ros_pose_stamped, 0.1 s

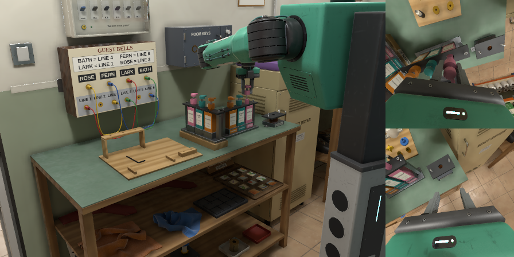R 547 -255 193, 54 -1 -84, -1 -100 1, 52. L 686 -46 203, 1 0 -100, -19 -98 0, 31. Base. Camera -809 821 594, 88 -33 -32, -36 -93 -2
right_pose: {position: {x: 0.5467, y: -0.2548, z: 0.1934}, orientation: {x: 0.960, y: -0.003, z: 0.280, w: 0.004}}
right_gripper: {position: 0.0517}
left_pose: {position: {x: 0.6862, y: -0.0461, z: 0.2034}, orientation: {x: 0.996, y: -0.093, z: 0.006, w: 0.000}}
left_gripper: {position: 0.0311}
base: {forward: 0.0000, left: 0.0000, turn_left: 0.000}

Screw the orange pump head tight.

right_pose: {position: {x: 0.5466, y: -0.2549, z: 0.1933}, orientation: {x: 0.960, y: -0.003, z: 0.280, w: 0.004}}
left_pose: {position: {x: 0.6862, y: -0.0464, z: 0.1865}, orientation: {x: 0.996, y: -0.093, z: 0.007, w: 0.001}}
left_gripper: {position: 0.0004}
base: {forward: 0.0000, left: 0.0001, turn_left: 0.000}
